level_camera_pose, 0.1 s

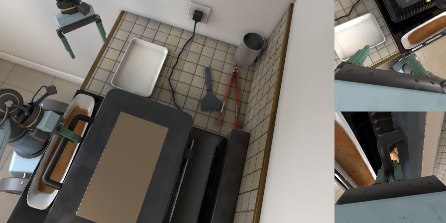R -213 749 228, 63 75 -19, 71 -66 -23, 18. L -200 712 527, 28 85 -44, -83 -1 -55, 106. Camera 883, 7 92 40, 100 -8 0
R447687307563575481571434477018 L450678382528585456417499445106

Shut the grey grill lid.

R447688307563575481572434477001
